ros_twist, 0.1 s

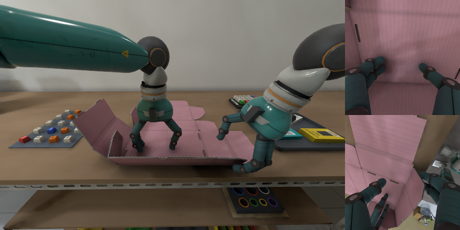R 443 -144 43, 19 31 -93, -92 -27 -28, 70, tips 0 -44 144, 12 43 145, -12 43 145. L 490 46 18, 0 1 -100, -1 -100 -1, 73, tips 0 44 145, 12 -46 146, -12 -46 146. Base. Head 0 28. Camera 197 0 272, 88 0 -47, 0 -100 0

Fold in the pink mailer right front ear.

right_twist: {linear: {x: 0.119, y: 0.010, z: 0.006}, angular: {x: -0.04, y: 0.05, z: -0.05}}
right_gripper: {position: 0.070}
right_thumb: {thumb_x: 0.000, thumb_y: 0.000, thumb_z: 0.000}
right_index: {index_x: 0.000, index_y: 0.000, index_z: 0.000}
right_middle: {middle_x: 0.000, middle_y: 0.000, middle_z: 0.000}
left_twist: {linear: {x: 0.000, y: 0.000, z: 0.000}, angular: {x: 0.00, y: 0.00, z: 0.00}}
left_gripper: {position: 0.076}
left_thumb: {thumb_x: 0.000, thumb_y: 0.000, thumb_z: 0.000}
left_index: {index_x: 0.000, index_y: 0.000, index_z: 0.000}
left_middle: {middle_x: 0.000, middle_y: 0.000, middle_z: 0.000}
cmd_vel: {linear: {x: 0.000, y: 0.000}, angular: {z: 0.00}}
head: {pan: 0.00, tilt: 0.00}
